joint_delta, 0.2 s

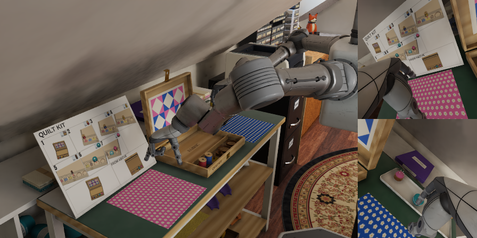R joints 71 57 -90 114 36 -57 84, 673 -150 92, 0 0 -100, 99 15 0, 29, tips 13 19 134, 17 82 135, 7 47 80, -11 44 71. L joints 68 99 -102 127 30 -50 101, 545 503 119, 0 0 -100, -90 -43 0, 73, tips 9 10 133, 17 -111 135, 7 -47 81, -11 -43 72. Torso joints 679. Base. Camera -113 1351 738, 52 -75 -40, -82 -57 0

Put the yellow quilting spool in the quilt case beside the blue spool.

R498516507436537544456500t500500500m500500500r500500500 L500500500500501500499500t500500500i500498500m500500500r500500501 B500500500
